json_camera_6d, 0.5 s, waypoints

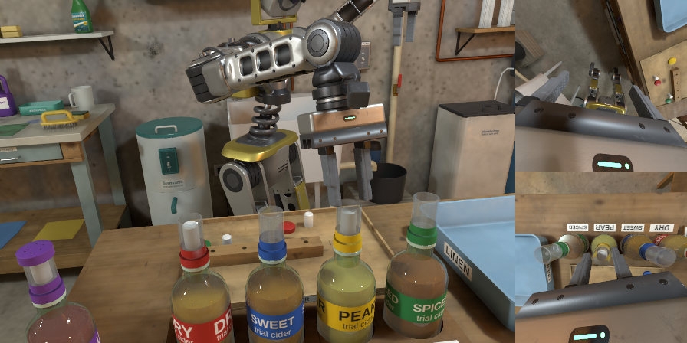R 130 33 554, 14 99 10, -95 16 -27, 37. L 408 -370 1099, 5 92 38, -57 34 -74, 110. Base. Camera 529, -5 -92 -38
{"right": {"position": [0.130, 0.033, 0.554], "rotation": [0.285, 0.058, -0.957, -0.948, 0.162, -0.272], "gripper": 0.037}, "left": {"position": [0.408, -0.370, 1.099], "rotation": [0.817, 0.179, -0.548, -0.574, 0.343, -0.744], "gripper": 0.110}, "base": [0.000, 0.000, 0.000]}

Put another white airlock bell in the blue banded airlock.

{"right": {"position": [0.113, 0.014, 0.572], "rotation": [0.281, 0.061, -0.958, -0.949, 0.163, -0.268], "gripper": 0.037}, "left": {"position": [0.408, -0.369, 1.099], "rotation": [0.817, 0.179, -0.548, -0.574, 0.343, -0.744], "gripper": 0.110}, "base": [0.000, 0.000, 0.000]}
